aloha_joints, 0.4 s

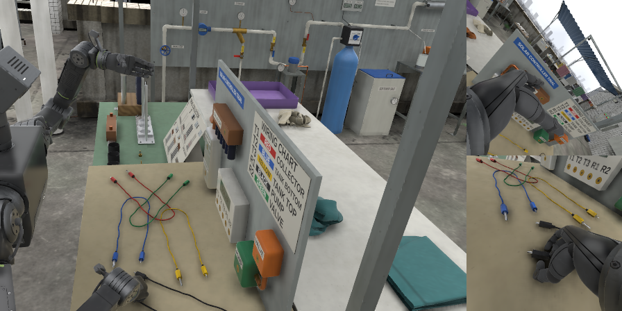R joints 5 54 -29 129 -113 62 -164, 334 -132 0, -35 29 -89, 78 61 -11, 15, tips 14 20 91, 14 59 91, 5 36 63, -8 34 56, -18 33 51. L joints 16 76 44 125 96 -64 112, 396 306 531, 48 -88 0, -87 -47 16, 81, tips 13 10 103, 18 -89 104, 3 -89 105, -11 -90 102, -24 -88 86. Torso joints 673. Base. Camera 349 -952 879, 26 85 -46, 96 -25 10
[0.284, 1.334, 0.759, 2.190, 1.668, -1.116, 1.960, 1.00, 0.013, 0.010, 0.103, 0.018, -0.089, 0.104, 0.003, -0.089, 0.105, -0.011, -0.090, 0.102, -0.024, -0.088, 0.086, 0.082, 0.950, -0.500, 2.252, -1.973, 1.075, -2.863, 0.18, 0.014, 0.020, 0.091, 0.014, 0.059, 0.091, 0.005, 0.036, 0.063, -0.008, 0.034, 0.056, -0.018, 0.033, 0.051, 0.673, 0.000, 0.000, 0.000]

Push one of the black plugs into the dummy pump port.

[0.284, 1.334, 0.759, 2.189, 1.668, -1.115, 1.960, 1.00, 0.013, 0.010, 0.103, 0.018, -0.089, 0.104, 0.003, -0.089, 0.105, -0.011, -0.090, 0.102, -0.024, -0.088, 0.086, 0.081, 0.950, -0.501, 2.250, -1.973, 1.075, -2.864, 0.10, 0.015, 0.025, 0.091, 0.014, 0.053, 0.092, 0.006, 0.036, 0.062, -0.008, 0.034, 0.056, -0.018, 0.033, 0.050, 0.673, 0.000, 0.000, 0.000]
